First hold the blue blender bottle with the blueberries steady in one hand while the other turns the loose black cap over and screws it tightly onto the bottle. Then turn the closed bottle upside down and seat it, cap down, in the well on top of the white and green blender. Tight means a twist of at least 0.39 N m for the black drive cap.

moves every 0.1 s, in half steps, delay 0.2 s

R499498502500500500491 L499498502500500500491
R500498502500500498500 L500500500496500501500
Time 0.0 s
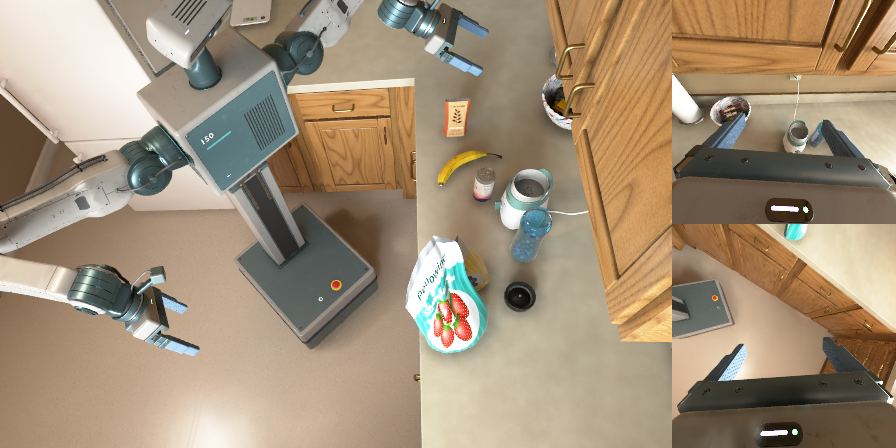C561 R387736316542590491546470417110e276690346 L552708458584550477475496403110e511694560

R504500501501498496500 L501502496492500502500
R513502501502496491500 L505508486483498506500
R522506499503492485500 L509514477474498511500
R531508499505490478500 L511520469466498514500
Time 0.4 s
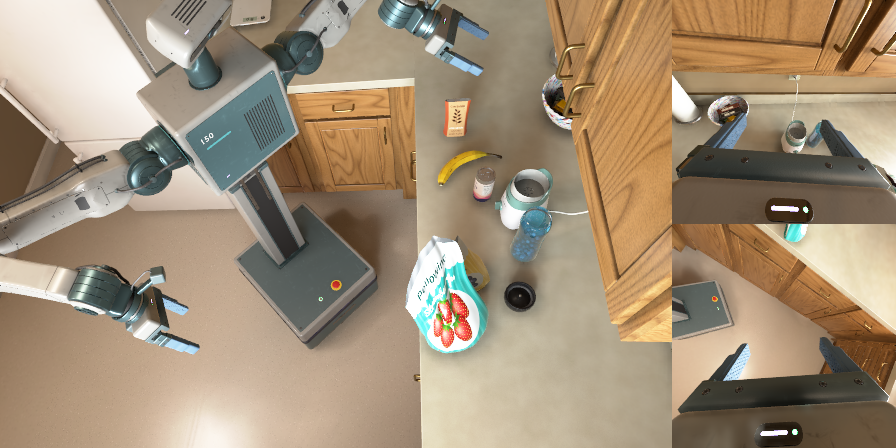C561 R388736316545589492547469417101e276691345 L552709457583550475476491403101e513697559

R538510497506488474500 L511522462461498518500e539584474
R542510496505486472500 L514522457460496520500e533582475
R542512496505486470500 L512522456460498522500e519546483
R543512498505486468500 L509522454460498522500e505510495
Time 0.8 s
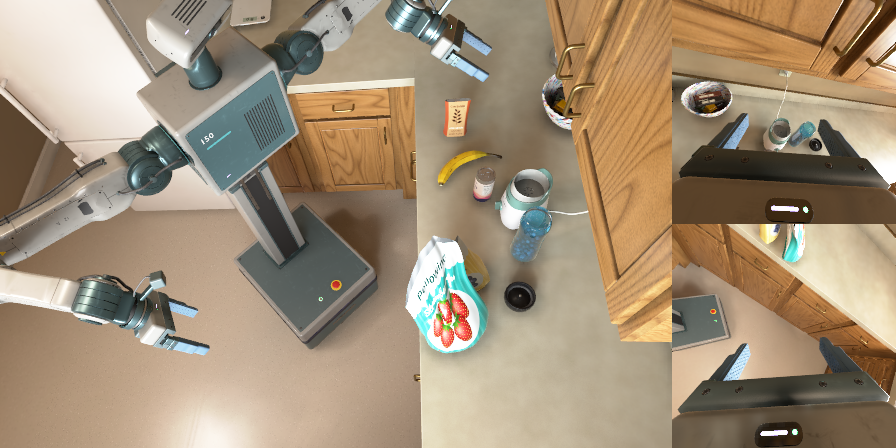C561 R394738315557582498548465419101e276702342 L555712450578551465479469407101e519710556

R542512496505488468500e508572484 L508520457461498524500e495480503
R540510494505488468500e508552490 L507518459461496524500e499494502
R538510495505490468500e506546492 L509518463461496526500e512536489
R536510497503490468500e505540495 L512520464461496526500e524576473
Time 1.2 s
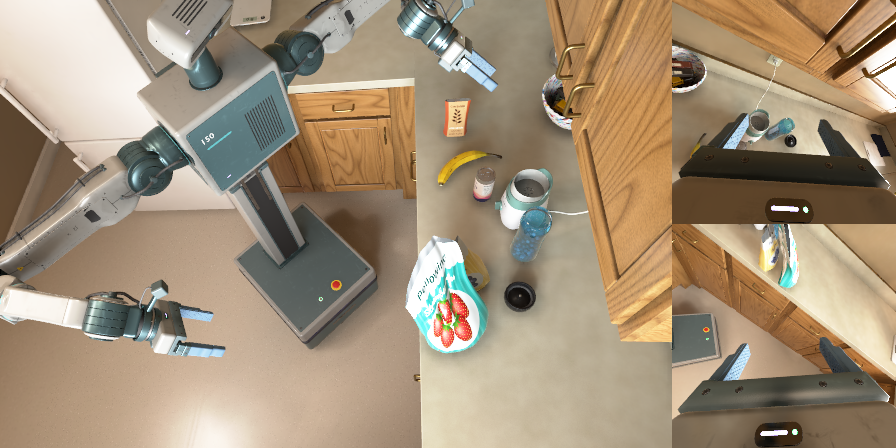C561 R402740314571570505547459422101e278716338 L557716442572552454487446417101e520711555

R538510497503490468500e507562494 L514520466463496527500e526598465
R538510497502490467500 L514520466466494529500e528608456
R538510495502492467500 L512518466466494531500e526604446
R535510493502492467500 L508516465469492532500e523602443
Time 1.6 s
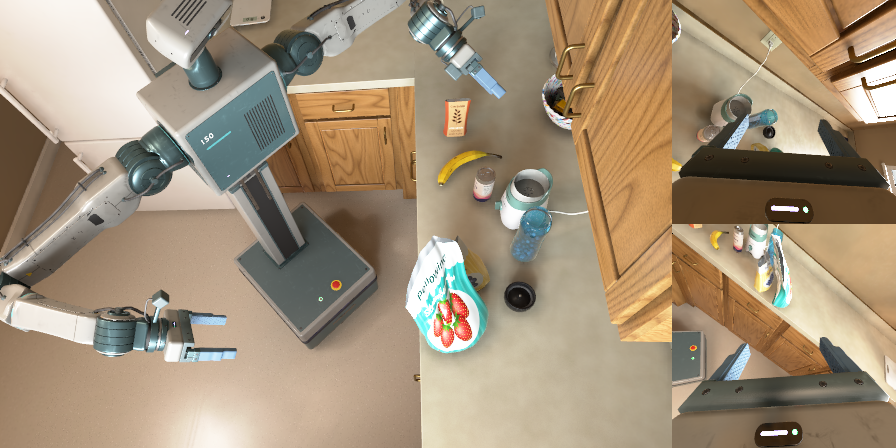C561 R408743313582555511543451424101e279727337 L559720436565553445500428431101e524726550

R534510494502492467500 L506516466471492534500e522596437
R536510495502494467500 L505516468474492537500
R538510497502494467500 L505518468478492538500
R541510498502494465500 L502518467481492540500
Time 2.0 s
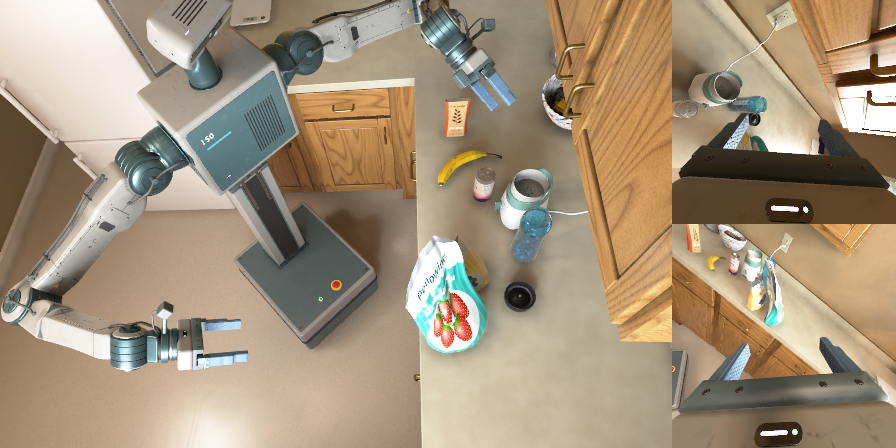C561 R415745311591538516536445425101e285749337 L561723429556555438519418445101e527742540

R542510496502494465500 L499518463483492541500
R544510495502496465500 L495520456488492544500
R546510495502496467500 L494522450492494545500
R548512494502496467500 L494528440496492544500
